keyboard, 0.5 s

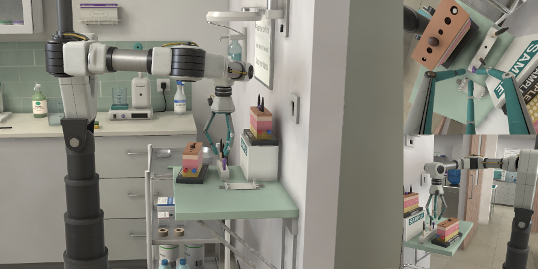R 73 507 1861, -1 100 0, 100 1 5, 28, tips 0 -21 199, 17 10 199, -18 10 199. Base. Camera 611, 0 23 97, 100 0 0

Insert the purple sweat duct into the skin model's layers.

> d2 f21 w2
